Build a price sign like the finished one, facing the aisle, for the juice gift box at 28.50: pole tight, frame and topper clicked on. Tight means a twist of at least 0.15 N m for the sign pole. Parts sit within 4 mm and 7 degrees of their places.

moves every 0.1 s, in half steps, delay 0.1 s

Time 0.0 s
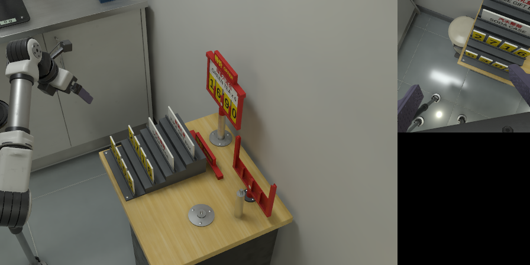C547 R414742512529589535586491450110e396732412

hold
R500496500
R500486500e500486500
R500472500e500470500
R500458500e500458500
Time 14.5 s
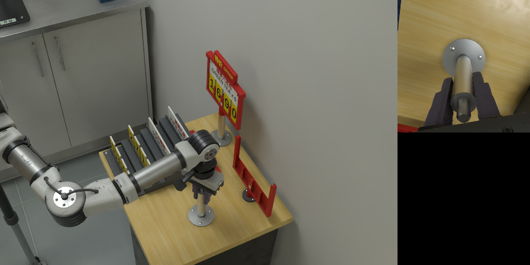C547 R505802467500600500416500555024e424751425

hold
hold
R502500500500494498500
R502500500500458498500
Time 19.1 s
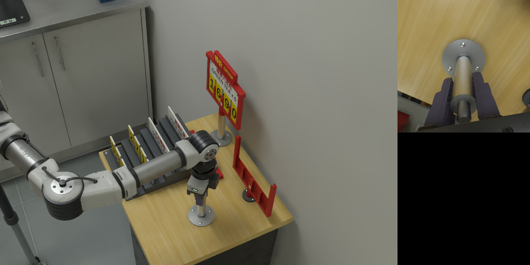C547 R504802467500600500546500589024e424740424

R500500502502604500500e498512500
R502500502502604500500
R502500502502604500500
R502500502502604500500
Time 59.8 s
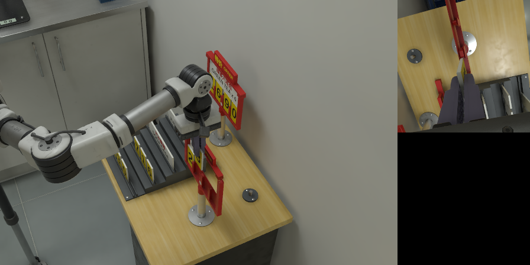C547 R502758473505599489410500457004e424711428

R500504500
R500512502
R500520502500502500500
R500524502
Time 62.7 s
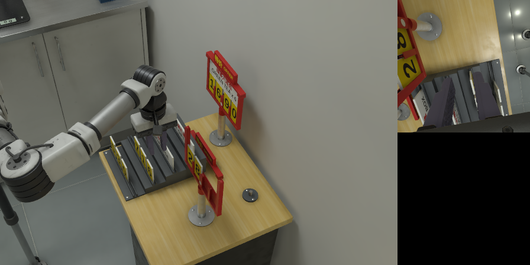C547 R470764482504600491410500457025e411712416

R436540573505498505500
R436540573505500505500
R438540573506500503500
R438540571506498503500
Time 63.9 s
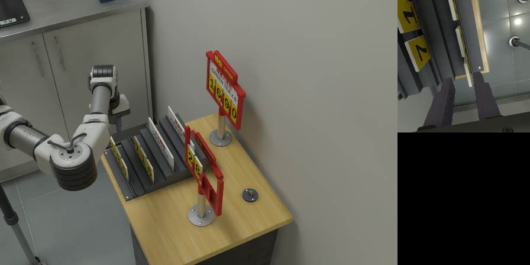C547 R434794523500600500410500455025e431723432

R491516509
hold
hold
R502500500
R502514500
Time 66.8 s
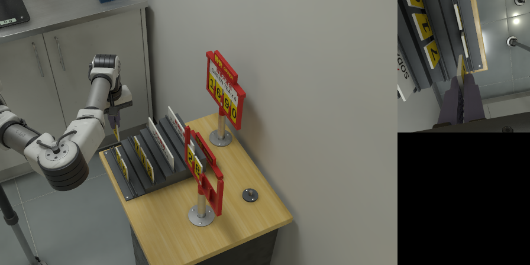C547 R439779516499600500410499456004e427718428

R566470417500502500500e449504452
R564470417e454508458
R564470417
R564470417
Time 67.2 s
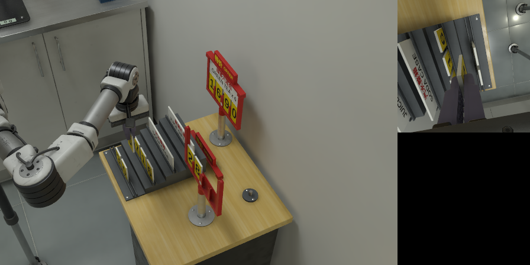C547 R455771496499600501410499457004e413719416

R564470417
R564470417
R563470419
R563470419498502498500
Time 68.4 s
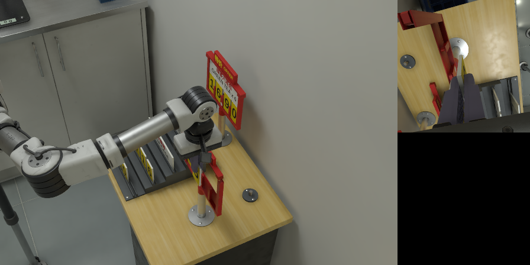C547 R503758460499600500410499457004e420716422

R525502508
hold
hold
hold
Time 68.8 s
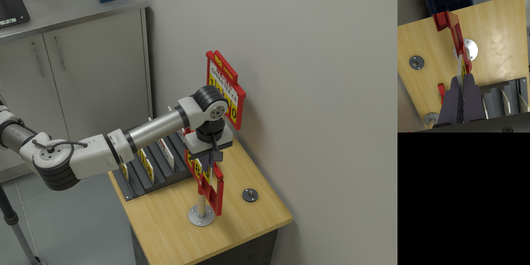C547 R507758461500600500410500457004e425716427

hold
hold
R500500502
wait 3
R500510500
R500522500
R500526498
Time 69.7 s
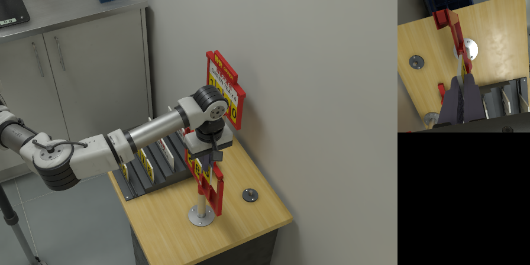C547 R507759461500600500410500457004e425716427

R500526498
R500536500
R500548500
R500544500
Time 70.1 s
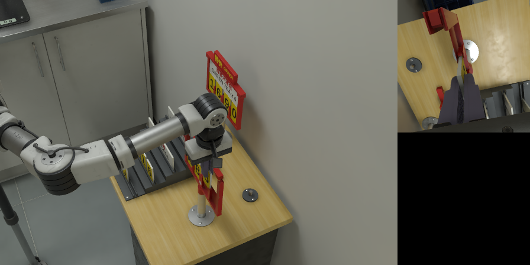C547 R507766461500600500410500457004e425719426

R500530500
R500514500
hold
hold
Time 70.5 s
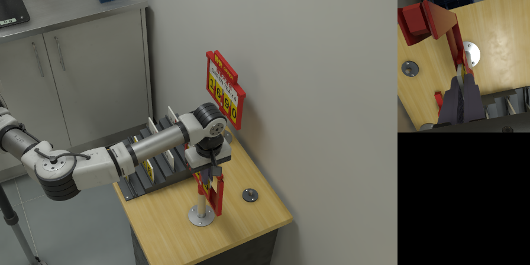C547 R507772461500600500410500457004e424723425

hold
R500504500500500502518
hold
hold
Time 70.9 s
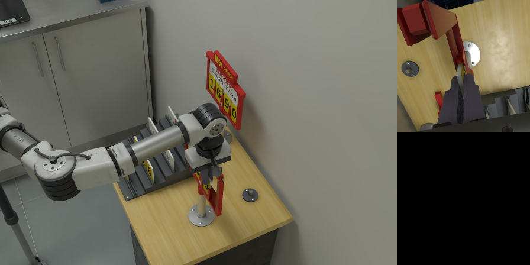C547 R508772461500600500409500457004e425723425

hold
hold
hold
R500484500
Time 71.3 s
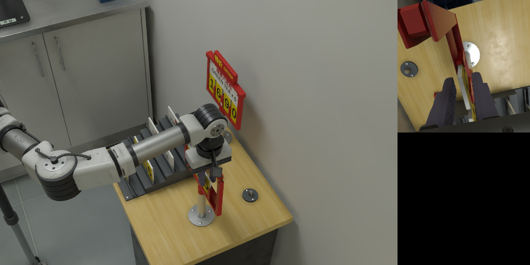C547 R507773461499600500410500457022e425723425

R500456500
R490434496500500500503
R474424488
R451440476
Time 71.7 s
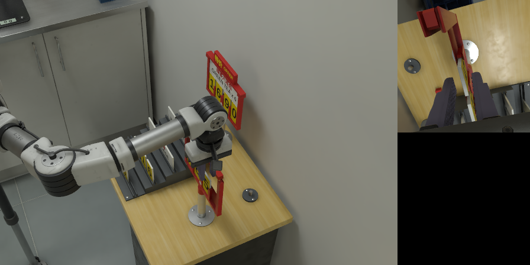C547 R507765461499600500410499457022e424719425

R426470466
R409498472498500500500e425506438
R404512491496500497500
R414526519490498496500
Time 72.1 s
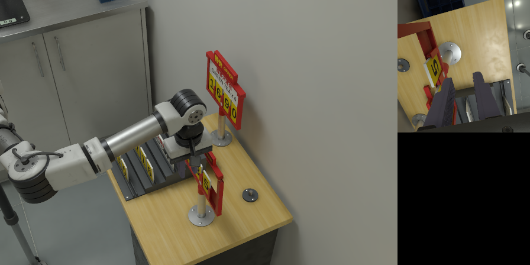C547 R492757455500600499409500458025e412715416

R426538547485498494500
R438544563483500493500
R443544568483500493500
R445542570485498494500
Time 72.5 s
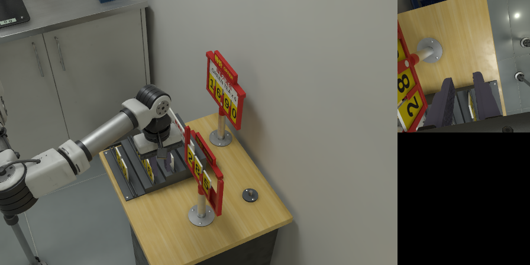C547 R475764463505599489410500457025e404715410

R443542570485498494500
R443542570485500494500
R445544570483500493500
R445546568483500491500e558498545
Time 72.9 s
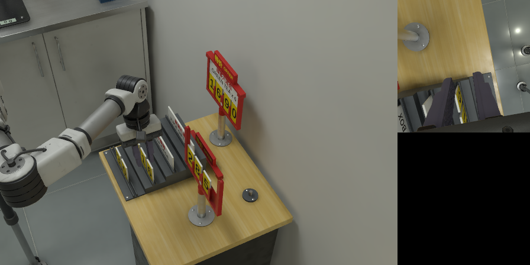C547 R462775480511596476410500457025e412712417

R447550567483498491500
R450558563487498494500
R455568556490500496500
R462568547
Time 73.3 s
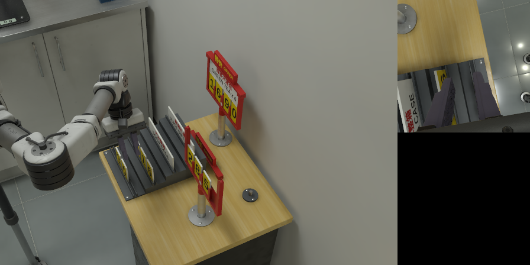C547 R451784492517592465410500456025e422713425

R472558536496500499500
R482540522
R493518509
hold
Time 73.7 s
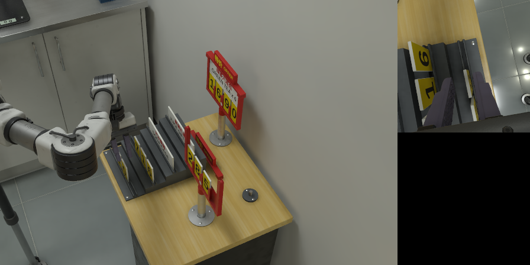C547 R445797500518591462410499456025e432719435

hold
hold
hold
R500522500
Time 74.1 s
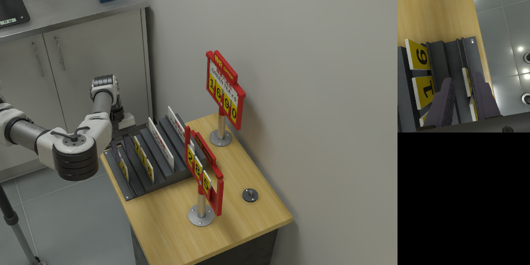C547 R445797500517591462410499456025e432719435

R500544500500500498500
R500552498
R500546498
R498526500
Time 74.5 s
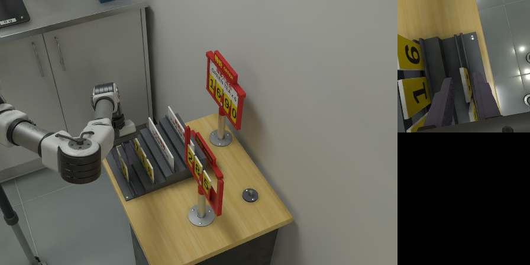C547 R445806500518591462410500456025e434723436

R498508500
hold
R500500500500500500475
hold
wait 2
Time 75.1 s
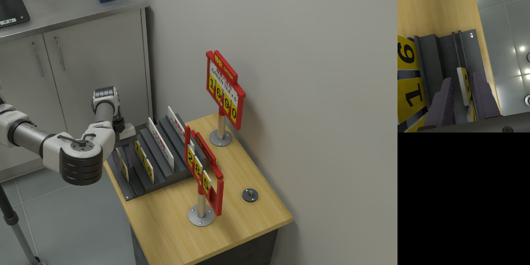C547 R445808500518591462410500456025e434725436

hold
hold
hold
hold
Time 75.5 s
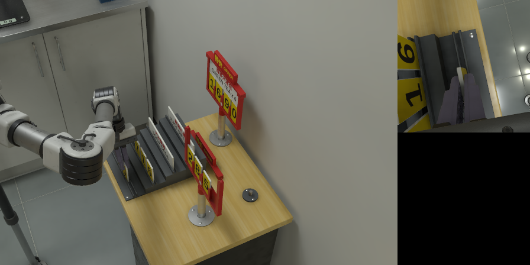C547 R445808500518591462410500456004e434725436

R500494500
R500470500
R500442498
R502416498
R504402501
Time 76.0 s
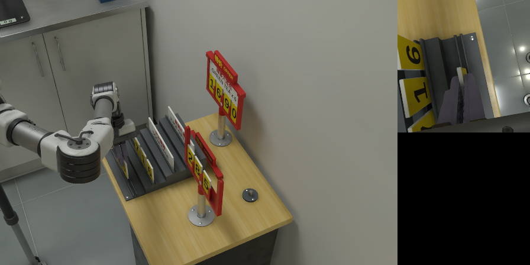C547 R445802500518591462410500456004e433721435

R511400496e476452486
R522402491
R537406483
R550412477
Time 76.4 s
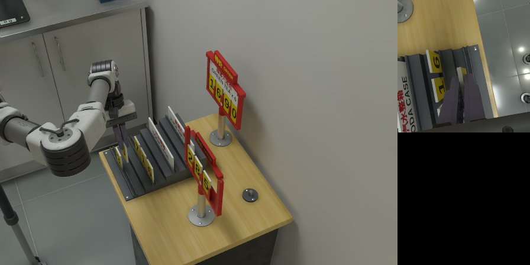C547 R448778499518591463410500456004e426708431

R557418474
R559420473
R561418475500502500500
R559418475e490480500
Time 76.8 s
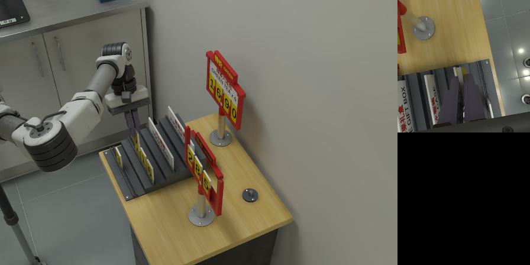C547 R460760493518591463410500456004e421701429

R559420473
R561424471498500500500
R566430464
R570440456
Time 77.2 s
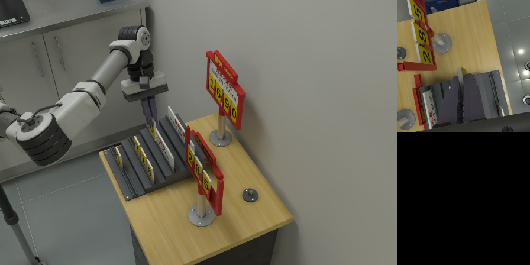C547 R472745488517591462410499457004e420697430

R573458447
R576472439
R575486433
R576496429
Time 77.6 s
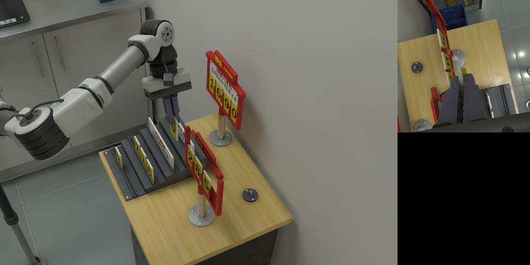C547 R488734477517591462410499457004e419695431

R574502429
R572506430
R562506439
R550504453
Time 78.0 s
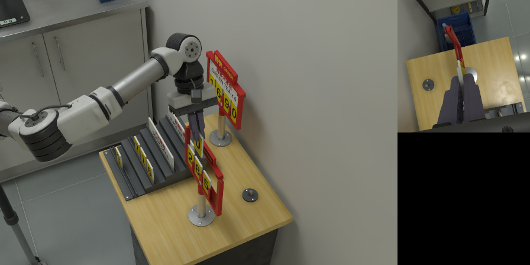C547 R504734462517591462410499457004e421698432

R528504474
hold
hold
hold
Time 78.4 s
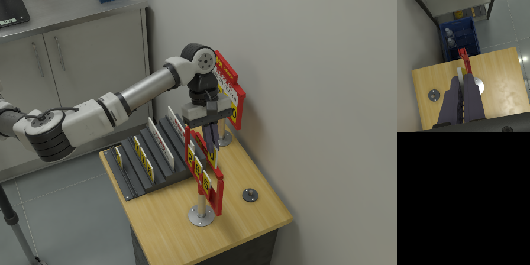C547 R511735455517591462410499457004e423699433

R507500481500502500500
R514502462
R513510466500502498500
R507518483
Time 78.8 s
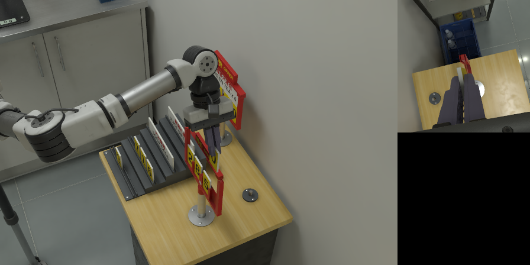C547 R512735451517591462410499457004e423700432

R503520494
R500524500
R500538500
R500554500
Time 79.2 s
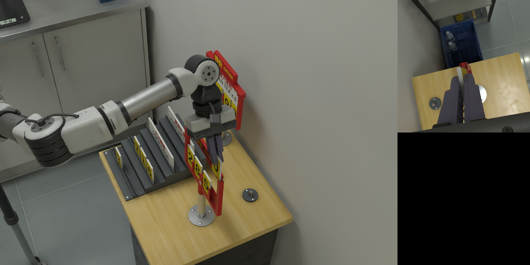C547 R513739449518591462409500458004e423702431

R500568500
R500574500
R500564500
R500550500
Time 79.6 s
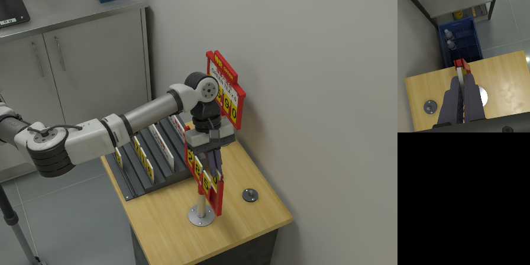C547 R513753449518591462409500458004e423708428

R500540500e503528492
R500536500
R500542500
R500548500
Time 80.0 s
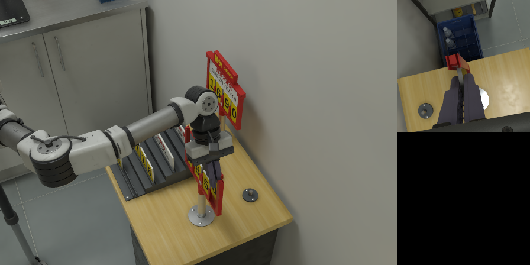C547 R513763449518591462409500458004e424713426

R500542500
R500530502
R498514502
R498504500
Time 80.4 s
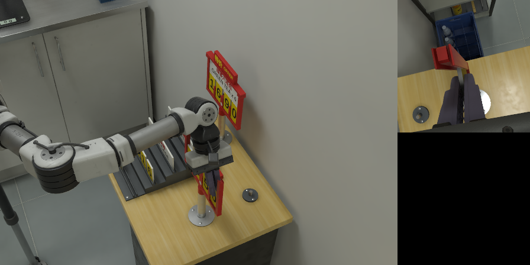C547 R513771449518591462409500458004e424717426

hold
R500504500
R500504500500500502518
hold
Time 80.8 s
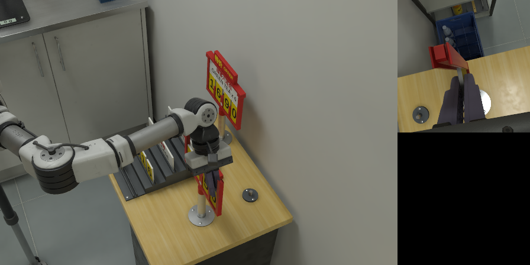C547 R513771449518591462409501458004e424717425

hold
hold
hold
hold
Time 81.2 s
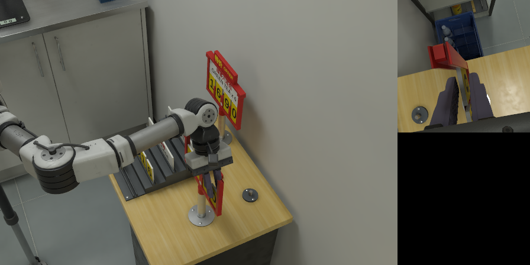C547 R513772449518591462409500458021e424718426

R500494500
R500470500
R498444500500500500504
R483428493
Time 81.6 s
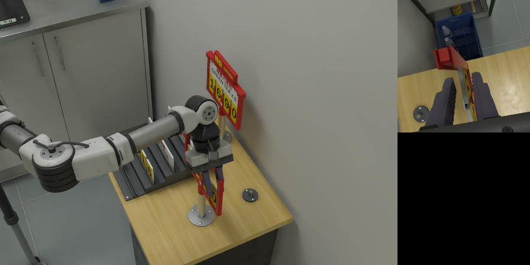C547 R513766449518591462409500458026e424715426

R462430484
R436454470
R416482467
R410502490
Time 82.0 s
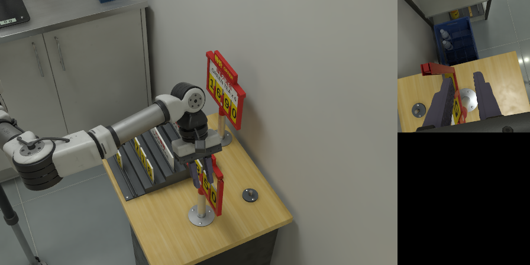C547 R500755444518591462409500458026e412708418

R413512523
R432518558502500502500
R451522583
R461522595502500502500
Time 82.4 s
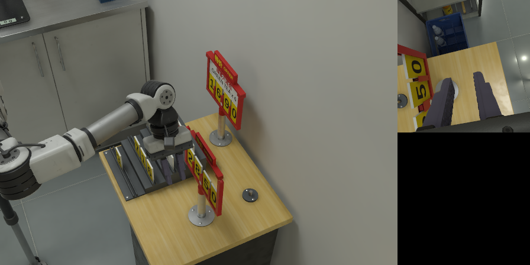C547 R486758452518591462409500458026e406708414

R461522597
R463522595502498500500
R463522593504498501500
R463524593e547514536
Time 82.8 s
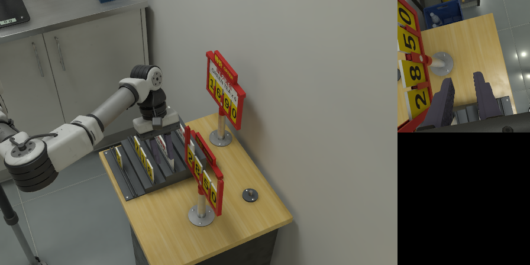C547 R477763475518591464410500457026e415708421

R463524595502500502500
R463524595
R467522596e547484560
R481526596504500501500e546474570
